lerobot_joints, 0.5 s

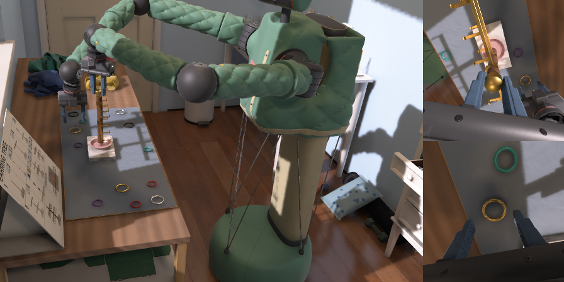R joints 105 27 -123 84 106 -66 -40, 893 -134 64, 0 -1 -100, -100 0 0, 62. L joints 103 30 -95 96 100 -90 -56, 802 41 260, 0 0 -100, 85 -52 0, 27. Torso joints 618. Base. Camera 933 1677 973, -30 -82 -49, -95 30 8
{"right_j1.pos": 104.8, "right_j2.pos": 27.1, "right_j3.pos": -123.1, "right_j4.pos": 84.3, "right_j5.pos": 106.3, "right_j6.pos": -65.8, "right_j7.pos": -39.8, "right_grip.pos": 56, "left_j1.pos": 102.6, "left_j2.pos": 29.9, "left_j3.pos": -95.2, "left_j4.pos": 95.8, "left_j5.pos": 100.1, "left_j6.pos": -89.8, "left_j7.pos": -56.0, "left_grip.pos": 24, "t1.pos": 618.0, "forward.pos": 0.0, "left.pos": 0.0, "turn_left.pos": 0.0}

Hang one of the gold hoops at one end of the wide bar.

{"right_j1.pos": 104.8, "right_j2.pos": 27.1, "right_j3.pos": -123.1, "right_j4.pos": 84.3, "right_j5.pos": 106.3, "right_j6.pos": -65.8, "right_j7.pos": -39.8, "right_grip.pos": 56, "left_j1.pos": 101.8, "left_j2.pos": 29.9, "left_j3.pos": -94.3, "left_j4.pos": 96.1, "left_j5.pos": 99.5, "left_j6.pos": -90.1, "left_j7.pos": -75.0, "left_grip.pos": 17, "t1.pos": 618.1, "forward.pos": -0.1, "left.pos": -0.1, "turn_left.pos": 0.0}
